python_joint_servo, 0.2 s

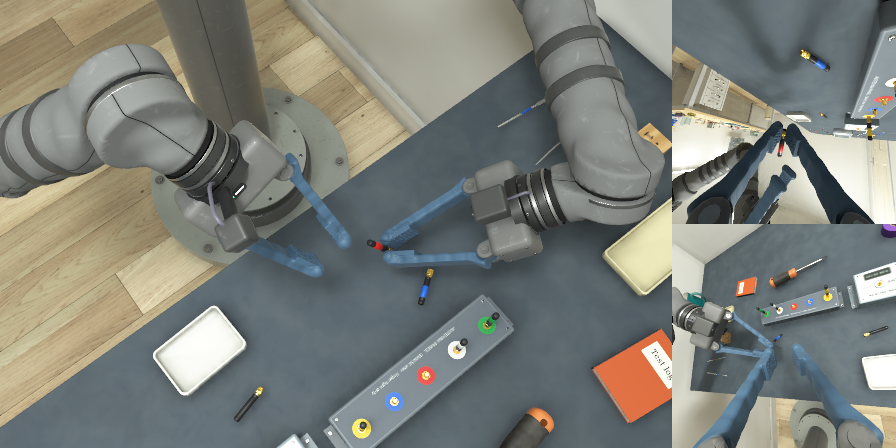R joints 44 24 -34 111 83 -110 78, 594 -72 183, 46 42 -78, 23 -91 -36, 25. L joints 61 14 -51 45 141 -110 125, 610 16 102, -30 -78 -55, 93 -36 0, 6. Camera 801 -167 821, -33 18 -93, 48 88 0
right.servo_j([0.761, 0.426, -0.587, 1.942, 1.451, -1.917, 1.358])
right.gripper.move(0.025)
left.servo_j([1.072, 0.245, -0.886, 0.780, 2.462, -1.917, 2.182])
left.gripper.move(0.006)

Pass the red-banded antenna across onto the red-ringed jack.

right.servo_j([0.707, 0.365, -0.575, 1.938, 1.348, -1.794, 1.228])
left.servo_j([0.896, 0.388, -0.795, 1.112, 2.314, -1.526, 2.260])
